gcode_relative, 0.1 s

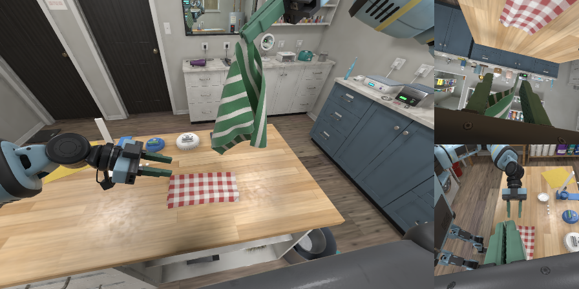R 470 -128 1364, -14 79 -59, 97 24 8, 3. L 453 76 1060, 3 -88 -47, 100 4 1, 39. Base. Head -10 42. Camera 151 -14 1399, 73 -13 -67, -18 -98 0

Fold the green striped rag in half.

T1 G91 G1 X-0.2 Y-0.5 Z6.1 A2.7 B0.8 C-0.4 S4.2
